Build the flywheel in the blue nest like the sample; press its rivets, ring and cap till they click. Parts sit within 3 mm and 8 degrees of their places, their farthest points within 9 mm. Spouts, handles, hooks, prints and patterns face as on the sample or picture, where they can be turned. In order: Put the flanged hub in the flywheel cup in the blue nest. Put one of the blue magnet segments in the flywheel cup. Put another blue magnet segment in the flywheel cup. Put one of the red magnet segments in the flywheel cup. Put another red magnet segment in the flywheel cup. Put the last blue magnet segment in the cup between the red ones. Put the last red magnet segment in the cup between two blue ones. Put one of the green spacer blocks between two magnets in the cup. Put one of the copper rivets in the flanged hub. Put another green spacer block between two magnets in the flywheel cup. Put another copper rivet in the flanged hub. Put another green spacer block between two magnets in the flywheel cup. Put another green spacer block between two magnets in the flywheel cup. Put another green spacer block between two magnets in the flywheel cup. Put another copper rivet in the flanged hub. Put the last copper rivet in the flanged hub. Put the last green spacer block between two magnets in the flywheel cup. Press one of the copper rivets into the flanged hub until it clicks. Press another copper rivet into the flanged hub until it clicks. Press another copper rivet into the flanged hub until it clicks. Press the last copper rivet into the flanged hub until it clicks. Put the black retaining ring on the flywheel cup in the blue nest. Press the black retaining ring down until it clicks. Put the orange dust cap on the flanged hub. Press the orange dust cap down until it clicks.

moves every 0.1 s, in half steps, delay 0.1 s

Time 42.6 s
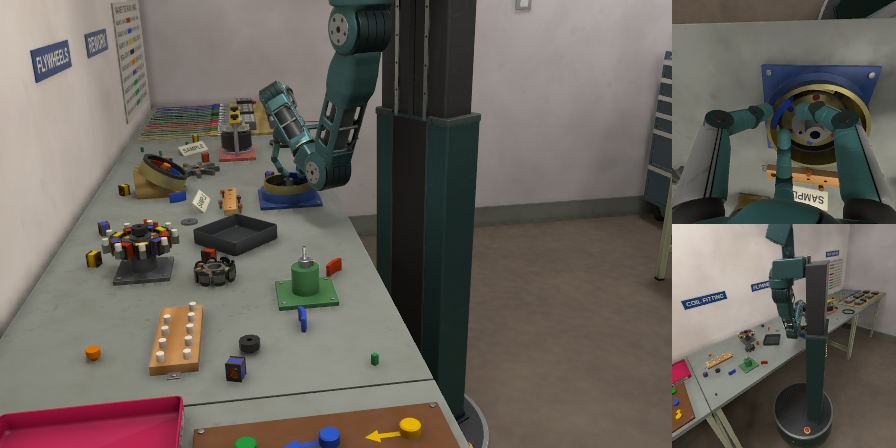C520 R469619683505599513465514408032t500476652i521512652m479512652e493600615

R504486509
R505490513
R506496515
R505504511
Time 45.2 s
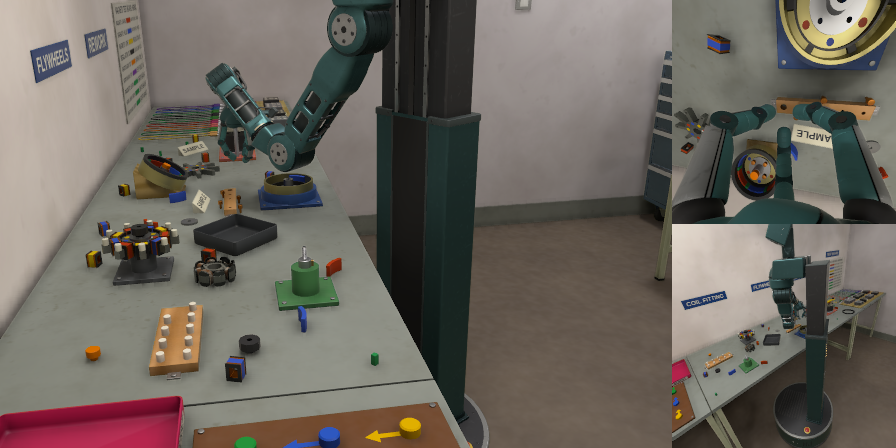C520 R430606679495598518463515409025t500479653i518511652m482510652e471589620

R396476481504500509500
R396476481504500509500
R396482481501500508500
R396490481502500510500
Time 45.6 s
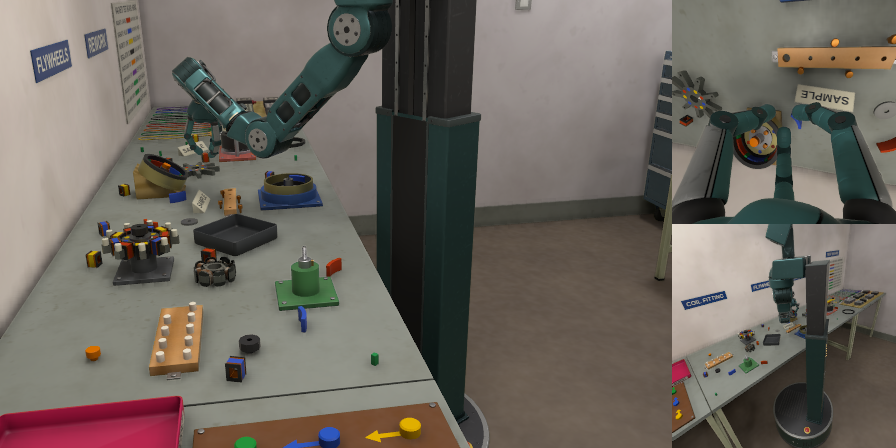C520 R408601675490597521461515409024t500479653i518510652m482510652e458580620

R411502483503500507500
R434514487502500506500
R462516492502500504500
R486510497
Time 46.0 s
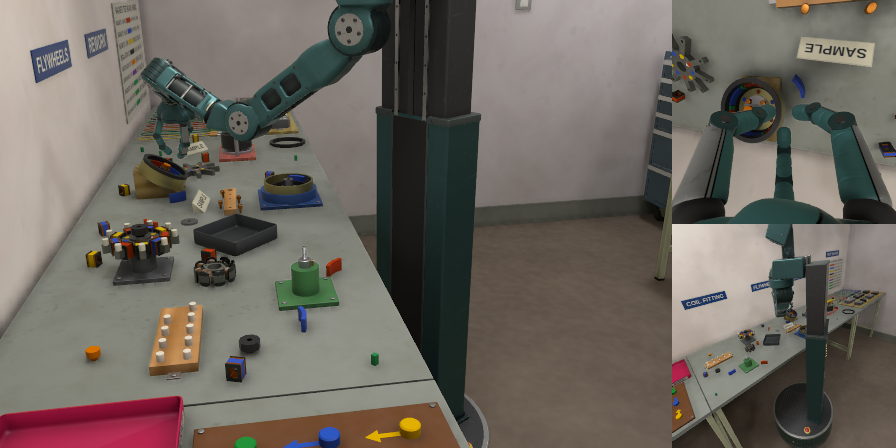C520 R390601672486596522461515409024t500479653i518510652m482510652e448570618

R498502501
hold
hold
hold
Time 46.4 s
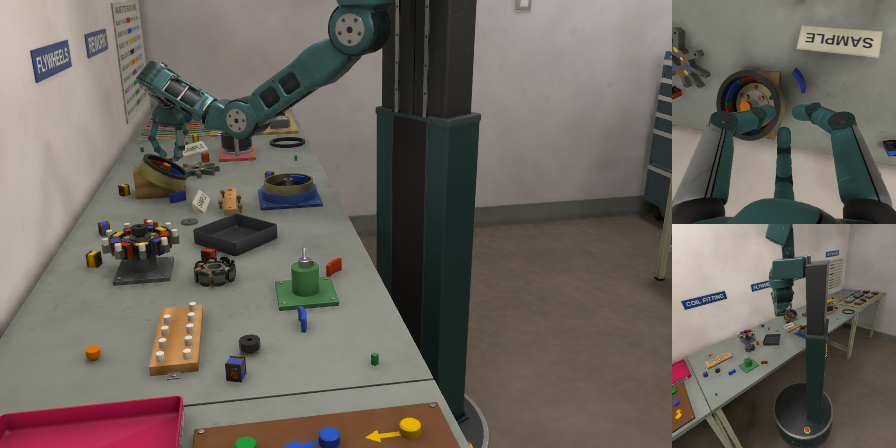C520 R388602672485596523460515409024t500479653i518510652m482510652e448570618

R501510502496500500500
R501522502491500499500
R500536504488498498500
R499546503488498498500
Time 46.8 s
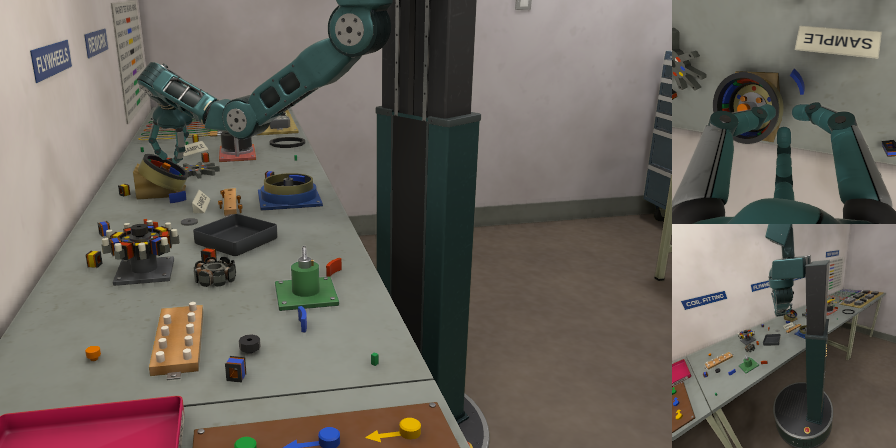C520 R388605672485597520461512409024t500479653i518510652m482510652e448569619

R499556503488498498500
R501562502488500498500
R501568502488500498500
R501570502488498498500
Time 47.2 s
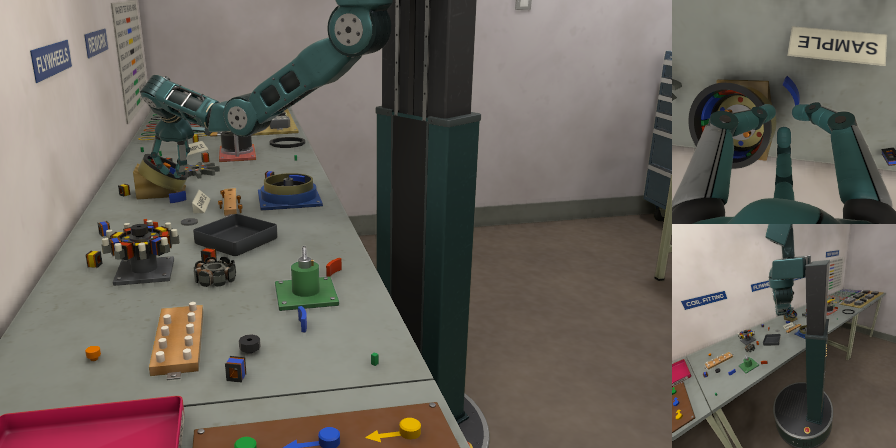C520 R388616672486598511462505408024t500479653i518510652m482510652e448568621

R500558500
R500538500
R499522498
R500514500
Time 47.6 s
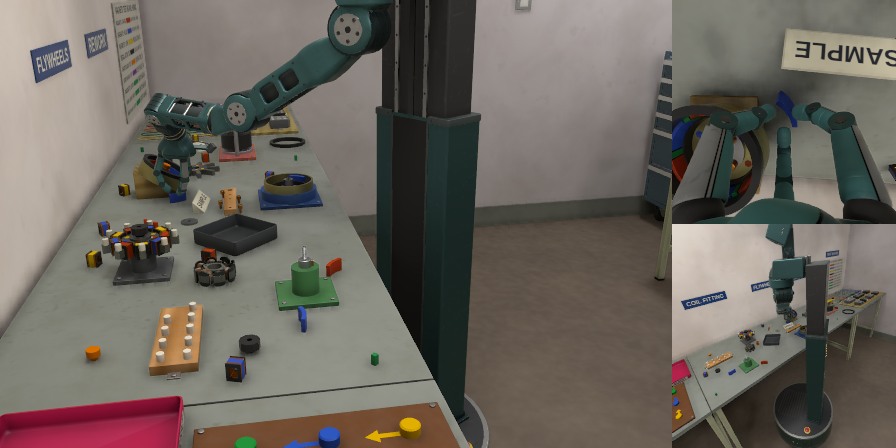C520 R388628672487599506462501407024t500479653i518510652m482510652e448567623

hold
R500502500
hold
hold
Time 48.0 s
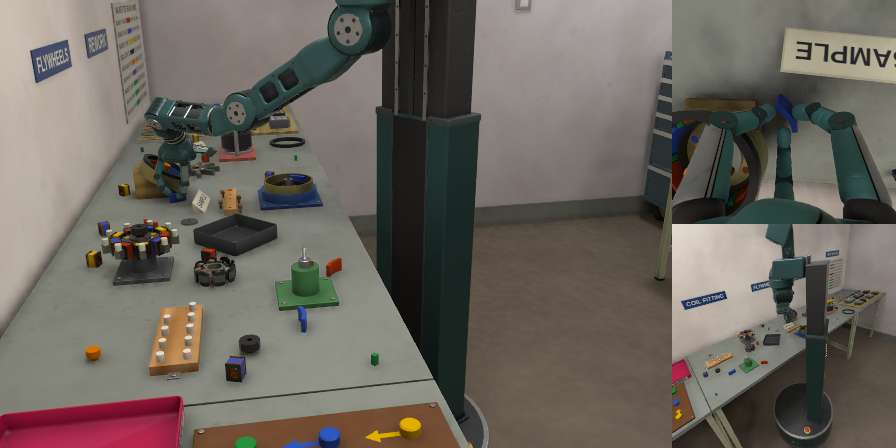C520 R388630672487599506462501407024t500479653i518510652m482510652e448566623

hold
Rt500505500i496498500m504498500
hold
Rt500505500i496498500m504498500
Rt500505500i496498500m504498500
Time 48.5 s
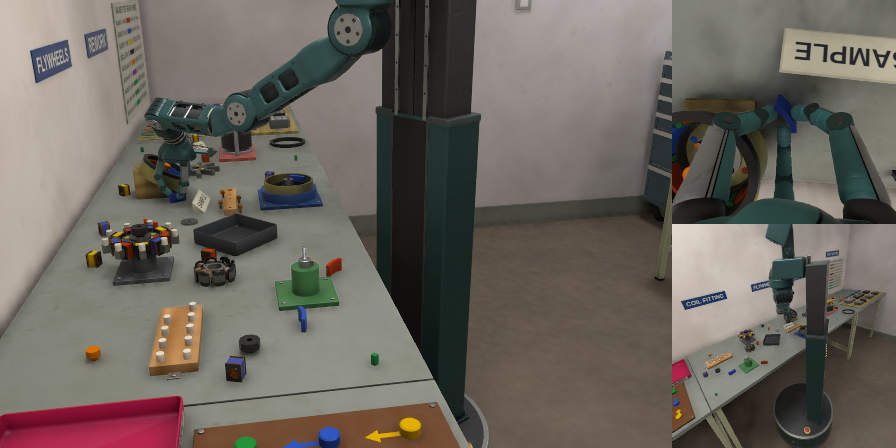C520 R388630672487599506462501407019t500483653i515509652m484509652e448567623

Rt500505500i501500500m504498500
Rt500506500m504497500
Rt500506500m505497500
Rt500506500m505497500
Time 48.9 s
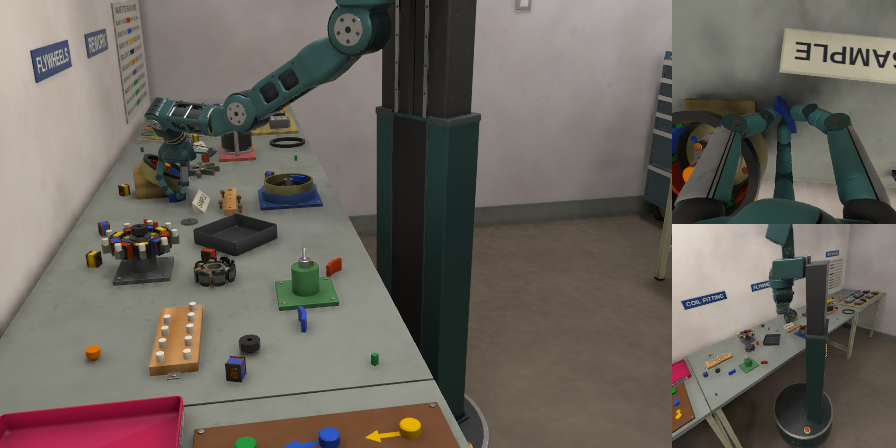C520 R388630672487599506462501407012t500489653i516509653m488507653e448567623

Rt500505500m505497500
Rm505497500
Rt500503498i496498499m504498498
Rt500507496i492495497m507496495
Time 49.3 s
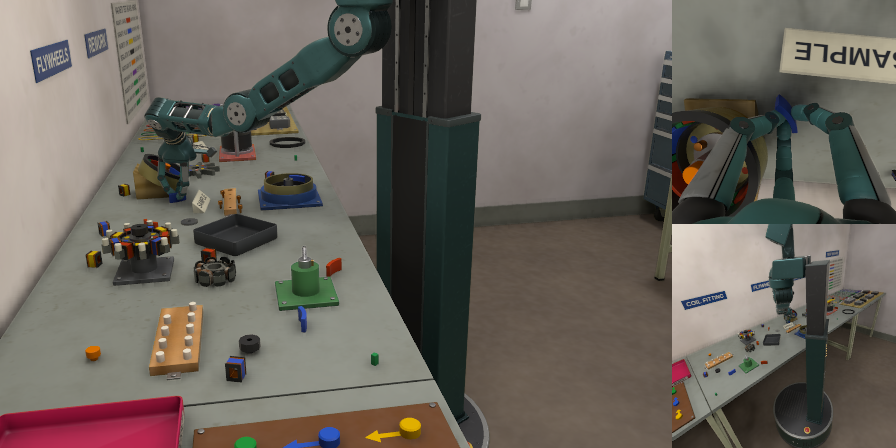C520 R388630672487599506462501407007t500493654i516509653m492505654e448567623

Rt500510494i488493494m511494492
hold
Rt500510495i489493494m511493493
hold
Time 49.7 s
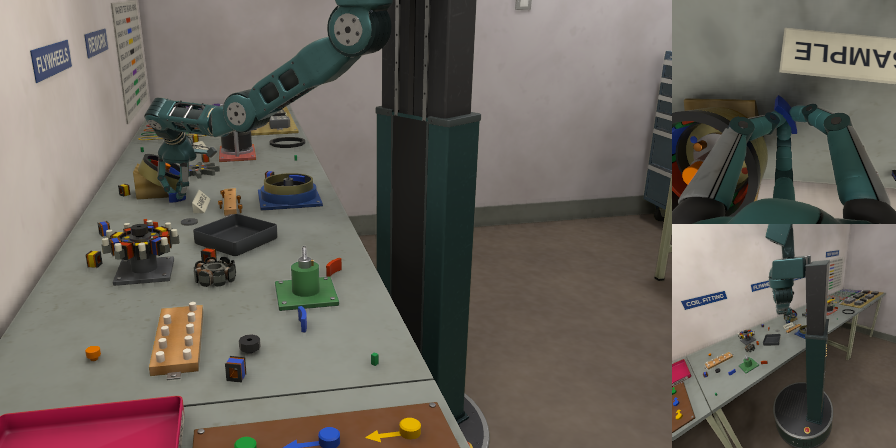C520 R388630672487599506462501407004t500494653i514508652m493504652e448567623

hold
R500496500
R500484500e498482501
R500470500e498464501
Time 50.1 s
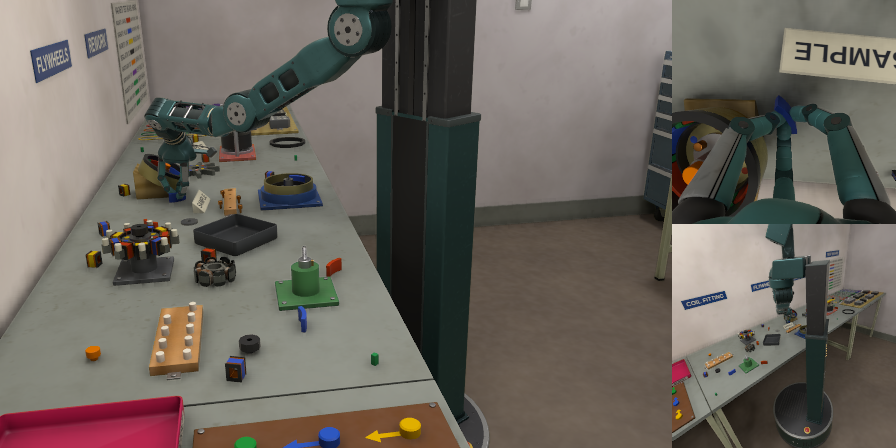C520 R388630672487599506462501407003t500494653i514508652m493504652e448567623

R500454500e498452501
R502446499e500452500
R500440500e500452500
R500446500e500452500
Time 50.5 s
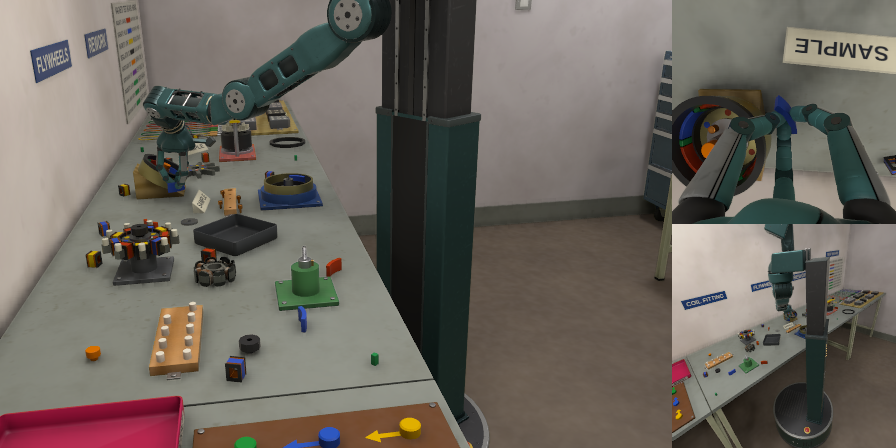C520 R388621672487599506462501407003t500494653i514508652m493504652e448558623

R500450500e500452500
R500452500e500452500
R500452500e500452500
R500452500e498452501
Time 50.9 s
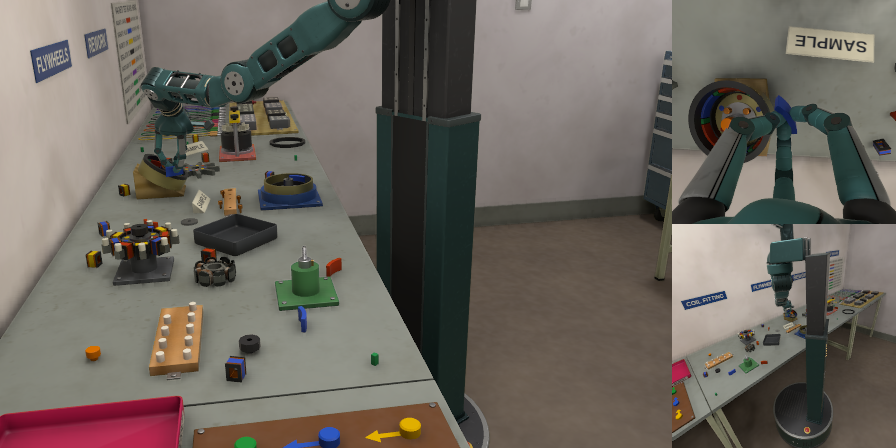C520 R388610672487599506462501407003t500494653i514508652m493504652e448548623

R500458500e498452501
R500468500e498454501
R502482499e496472502
R502494499e498492501
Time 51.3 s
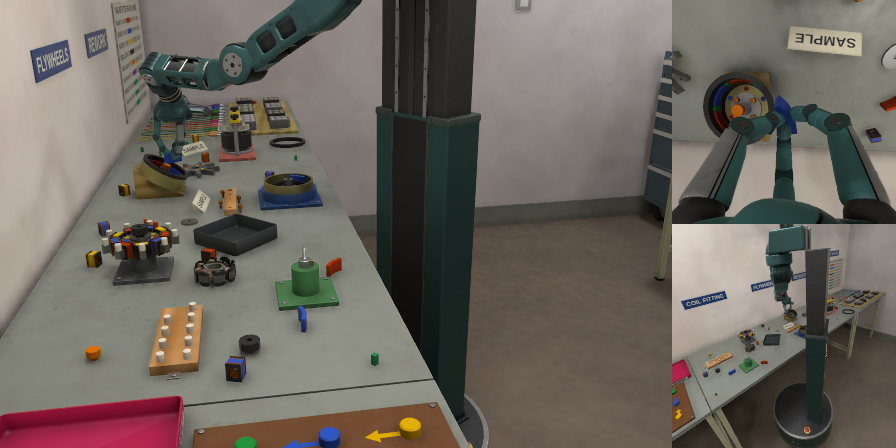C520 R388602672487599506462501407003t500494653i514508652m493504652e447538623

hold
hold
hold
R512482502499500498500
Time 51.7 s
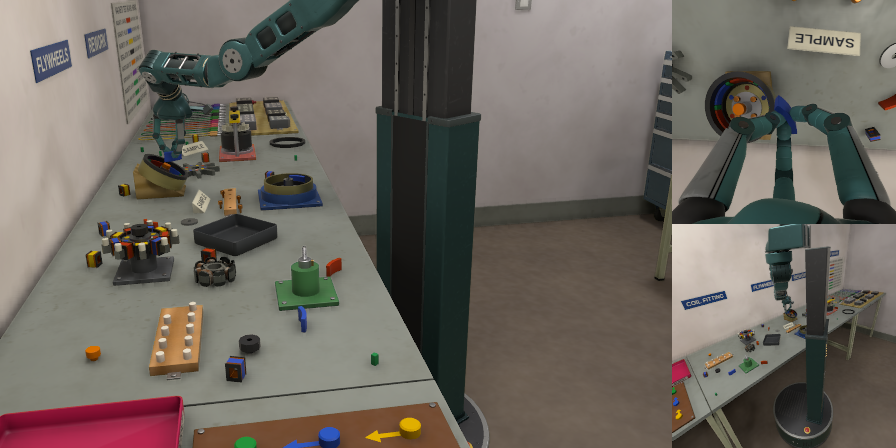C520 R388601672487599506462501407003t500494653i514508652m493504652e448537623

R529466503
R562470504497500497500
R592488502493500494500
R607504501491500493500
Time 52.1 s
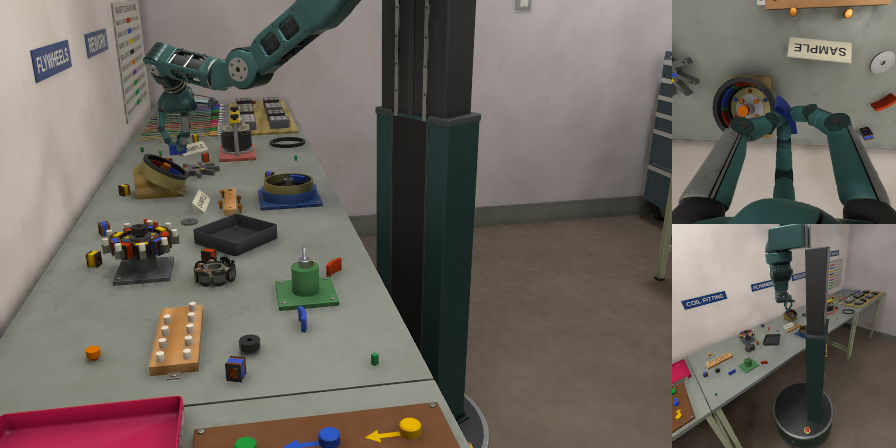C520 R394596673488599505462500407003t500494653i514508652m493504652e452544622

R607512501491498495500
R606520499493498494500
R605522497492500492500
R604522493492500492500
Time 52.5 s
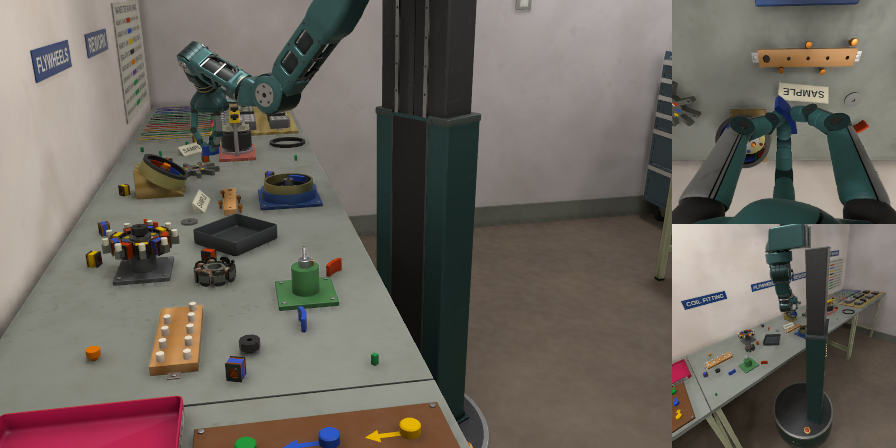C520 R416598673492600499463496407003t500494653i514508652m493504652e467558621

R605522491492498492500
R604524489492498492500
R603524487492500492500
R602524485492500492500
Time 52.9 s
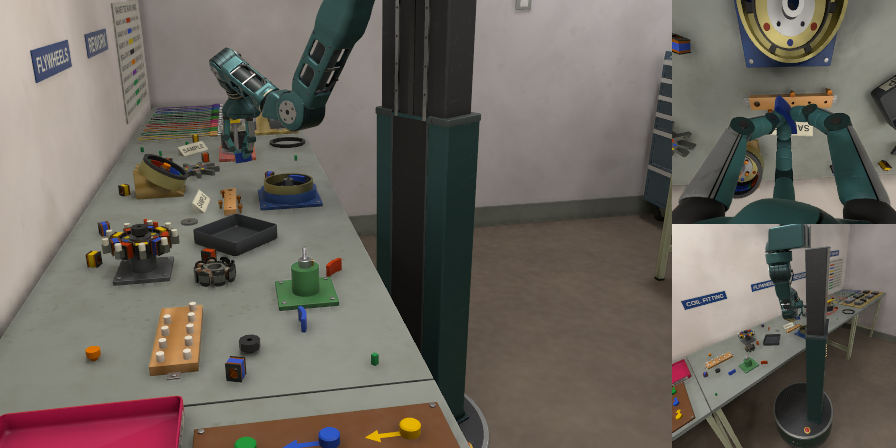C520 R438603671497600494464493407003t500494653i514508652m493504652e481566617

R603522482492500492500
R603522481492498492500
R598524480493498494500
R577522483494500496500
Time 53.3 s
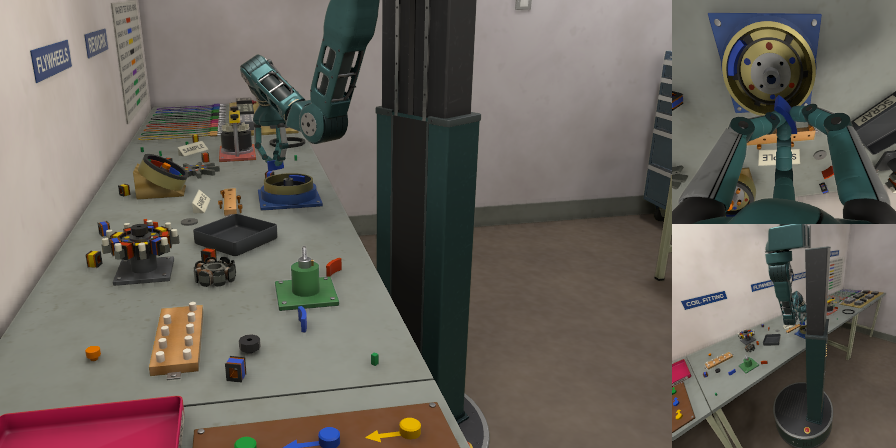C520 R459608667501599489464490407003t500494653i514508652m493504652e493572611

R553518486496500495500
R526510494
hold
R500500500
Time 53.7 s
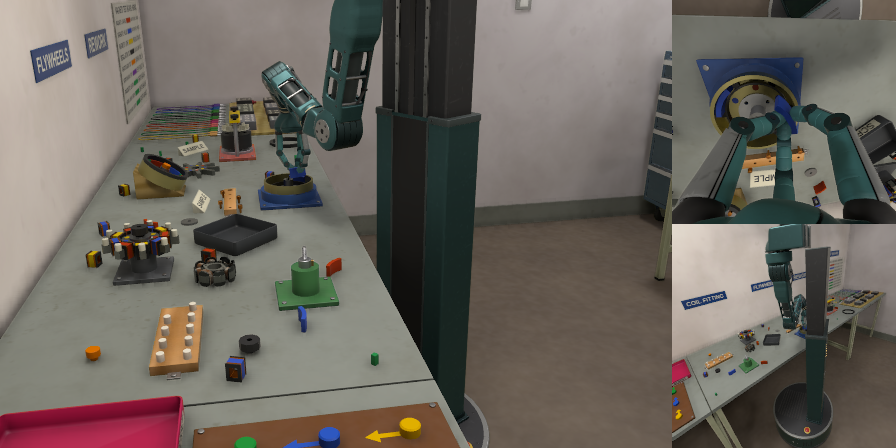C520 R472612664504599486464488408003t500494653i514508652m493504652e500575606

hold
hold
R499508498498500501500
R501518497498502501500
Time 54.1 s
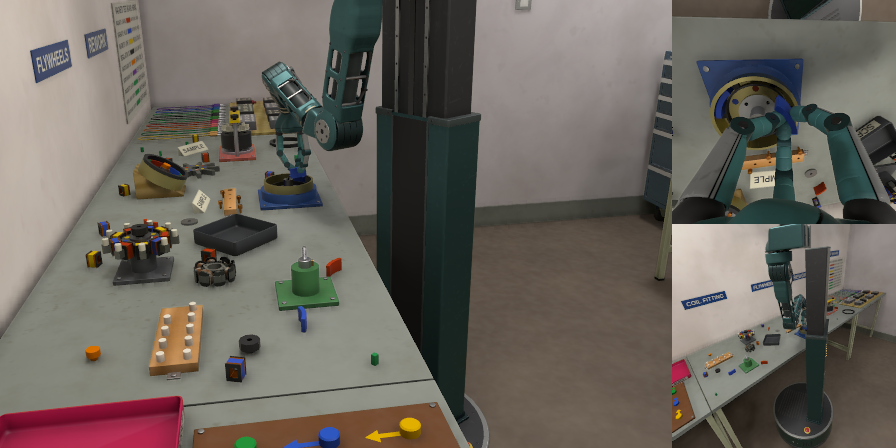C520 R472612664504599486464488408003t500494653i514508652m493504652e500575606

R501524497
R501524497
R503522497
R503518497
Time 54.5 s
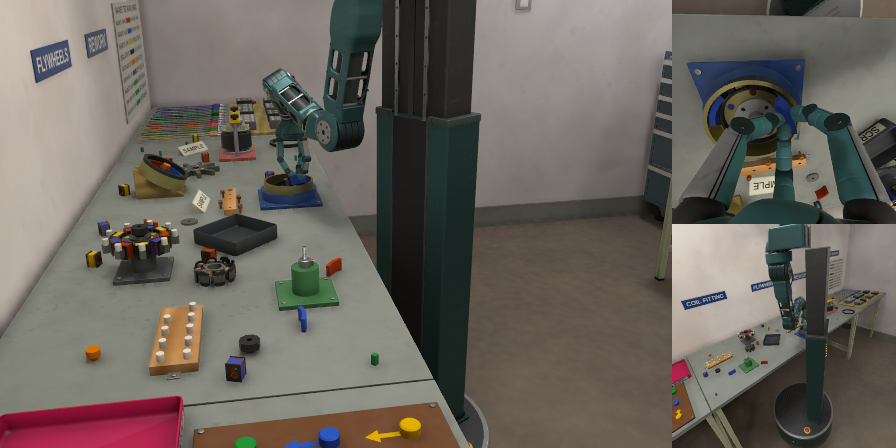C520 R472617663504599485463487408003t500494653i514508652m493504652e501575605

R503512497
R501508497
hold
hold
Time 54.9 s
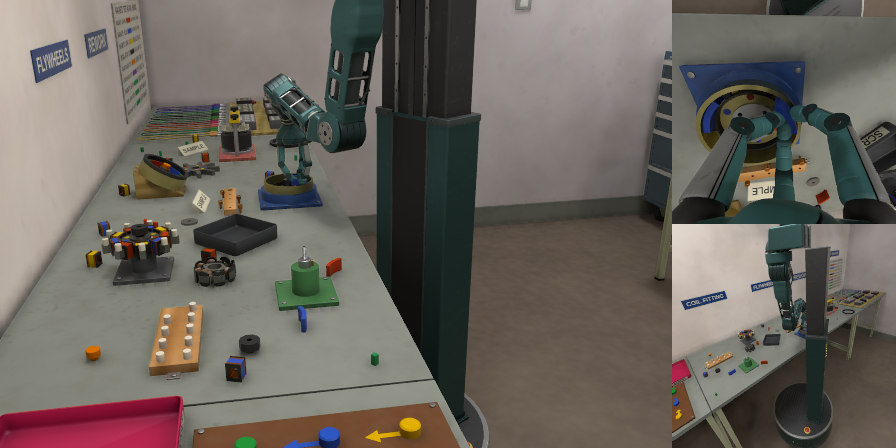C520 R472619663504599485463487408003t500494653i514508652m493504652e502575604

R502500499
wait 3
Rt500505498i494497498m506497497
Rt500499500i499500500m501500500
Ri501500500m499500500
Rt500499500i501501500m499501500
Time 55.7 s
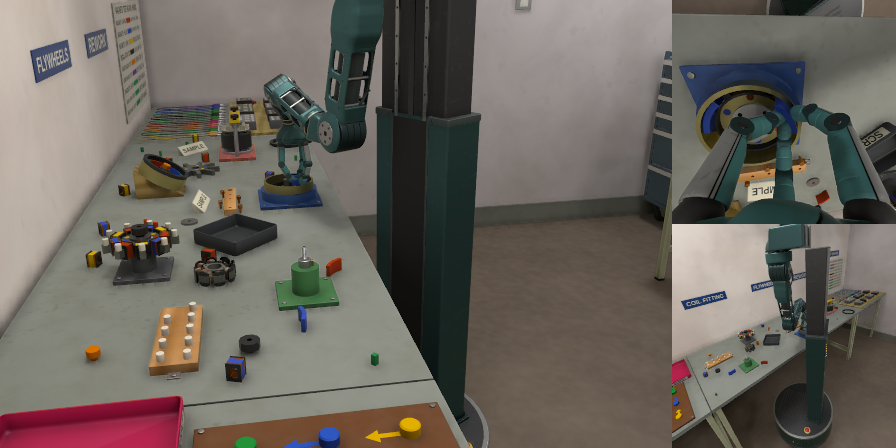C520 R472619663504599485463487408005t500493653i515509653m492504653e502575604

Rt500498499i502501499m498501499
Rt500497499i502501499m498501499
Rt500488500i508504500m493504500
Rt500485500i510506500m489506500
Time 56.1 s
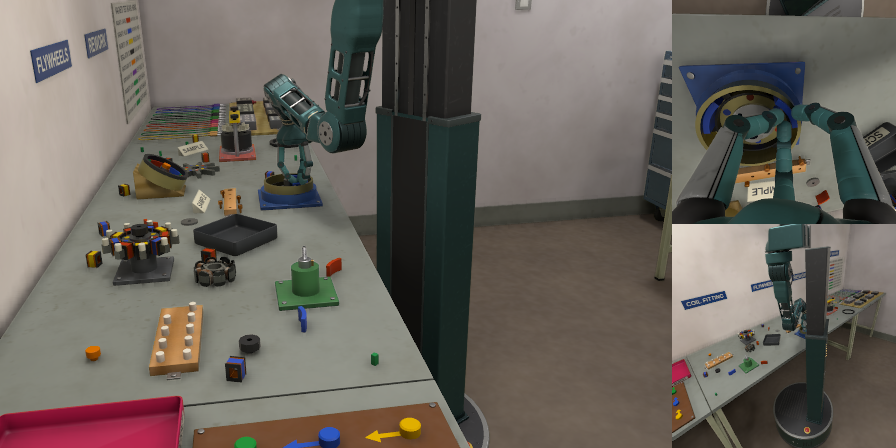C520 R473619663504599485463487408011t500490652i517510652m490506652e502575603

Ri507504500
Rt500495500i502501500
Ri499499500
Ri497498500
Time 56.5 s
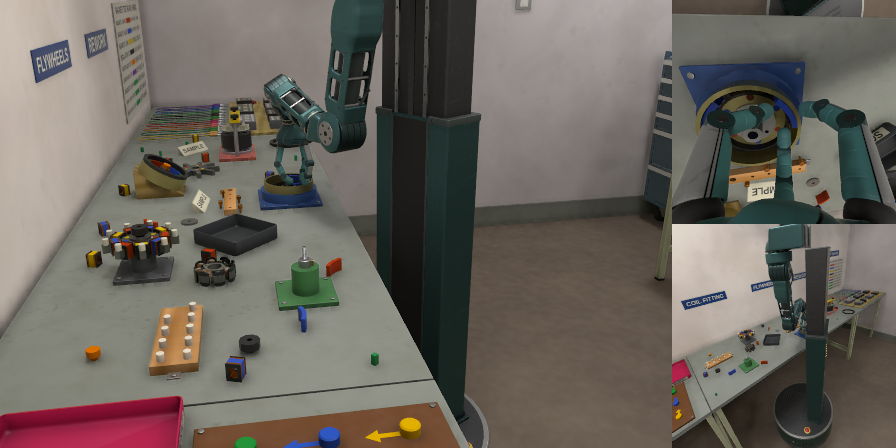C520 R473619663504599485463487408033t500476653i525514652m480511652e502575604

R500496500i496498500
R499490498502500499500
R501486497503498497500
R505486491502498495500
R508490488504500494500
